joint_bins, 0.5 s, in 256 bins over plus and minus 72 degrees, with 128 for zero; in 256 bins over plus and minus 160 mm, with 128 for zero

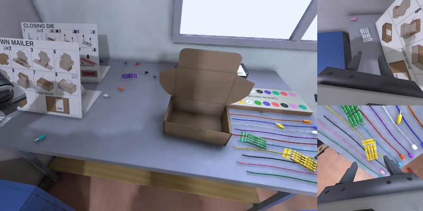R joints 114 86 -123 102 90 -81 -33, 367 -460 92, 0 0 -100, 75 -66 0, 76. L joints 57 78 -66 104 38 -85 90, 451 540 122, 29 63 -72, 88 -47 -4, 48. Torso joints 348. Base. Head 2 43. Camera 123 4 466, 73 3 -68, 4 -100 0

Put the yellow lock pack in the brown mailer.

128 128 128 128 128 128 128 176 134 113 123 69 127 151 116 193 128 128 128 128 128 128
